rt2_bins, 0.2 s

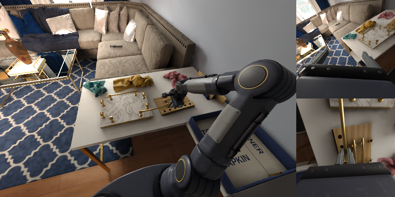R 459 -336 67, 26 4 -96, 96 -8 26, 9. L 377 442 370, 81 -40 -42, -56 -73 -38, 110. Base. Head -19 47. Camera 47 -26 669, 64 -22 -74, -33 -94 0

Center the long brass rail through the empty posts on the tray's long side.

0 128 132 128 128 128 128 254 128 128 128 128 128 128 0 128 128 128 128 128
